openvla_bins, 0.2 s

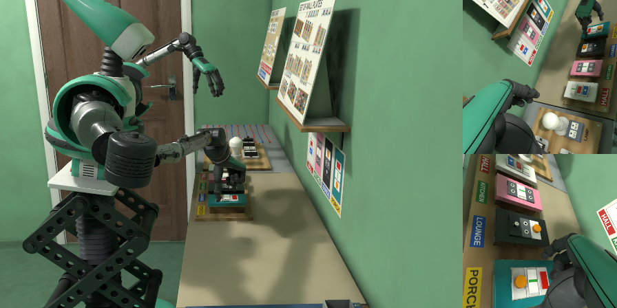R -15 115 1267, 0 96 28, 50 -24 83, 54, tips 15 -1 124, 15 94 125, 6 44 73, -10 40 64, -22 40 57. L -103 -240 1637, 2 96 29, -73 -19 65, 96, tips 15 12 123, 21 -106 124, 4 -106 125, -13 -107 122, -28 -104 102. Base. Camera 546, 0 -96 -29

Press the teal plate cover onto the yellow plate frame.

128 127 128 128 182 146 146 128 128 128 128 128 128 128 128 128 128 128 128 128 128 128 128 128 128 128 128 128 255 128 128 128 128 128 128 128 128 128 128 128 128 128 128 128 128 128 128
